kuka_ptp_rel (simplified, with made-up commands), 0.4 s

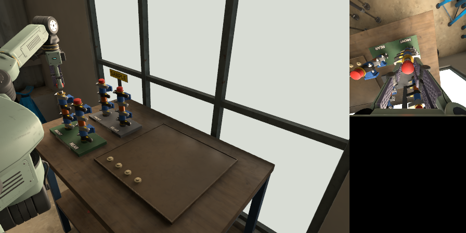R joints -63 121 89 46 68 112 -132, 716 360 1082, 0 0 -100, 58 82 0, 28. Torso joints 581. Base. Camera 0 -486 1443, 82 32 -47, 37 -93 2

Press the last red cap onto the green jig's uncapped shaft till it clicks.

PTP_REL {A1 -0.09, A2 -0.06, A3 -0.01, A4 0.17, A5 -0.01, A6 -0.09, A7 -0.07}
GRIP(19.8)
